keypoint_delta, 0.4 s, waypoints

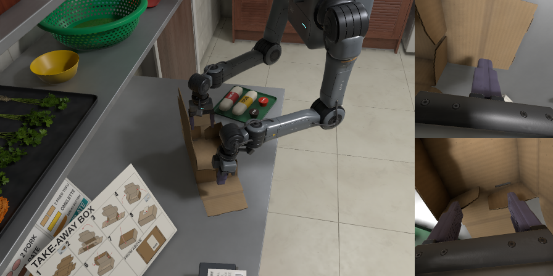R -75 1068 1270, 0 100 0, -99 0 -14, 74. L -4 1060 944, -20 98 -4, 21 0 -98, 0. Base. Camera 1155, -3 67 74, 100 5 0

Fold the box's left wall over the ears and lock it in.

R503508502504499502496499500 L503536422537504503535504512 B500500500
